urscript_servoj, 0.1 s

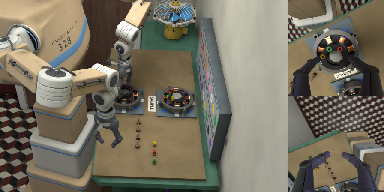R joints 105 38 -118 117 -68 2 -6, 342 -272 986, 0 0 -100, -99 14 0, 30, tips 0 -23 146, 0 23 146. L joints 87 9 -113 113 -69 -12 96, 274 117 912, 0 0 -100, 12 99 0, 71, tips 0 40 146, 0 -48 147. Torso joints 605. Base. Camera 713 -1143 2049, -20 72 -66, 96 29 3
servoj([1.8249, 0.6706, -2.0568, 2.0337, -1.1898, 0.0294, -0.1045]) # right
rq_move(195) # right
set_thumb([0.000, -0.023, 0.146]) # right
set_index([0.000, 0.023, 0.146]) # right
servoj([1.5208, 0.1521, -1.9732, 1.9737, -1.2095, -0.2118, 1.6757]) # left
rq_move(111) # left
set_thumb([0.000, 0.040, 0.146]) # left
set_index([0.000, -0.048, 0.147]) # left
set_torso([0.605])
set_base([0.000, 0.000, 0.0000])

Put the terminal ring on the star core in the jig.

servoj([1.8260, 0.6710, -2.0561, 2.0341, -1.1902, 0.0302, -0.1042]) # right
set_thumb([0.000, -0.024, 0.146]) # right
set_index([0.000, 0.024, 0.147]) # right
servoj([1.5224, 0.1574, -1.9719, 1.9750, -1.2074, -0.2102, 1.6708]) # left
rq_move(140) # left
set_thumb([0.000, 0.032, 0.146]) # left
set_index([0.000, -0.034, 0.146]) # left
set_base([0.000, 0.000, -0.0001])
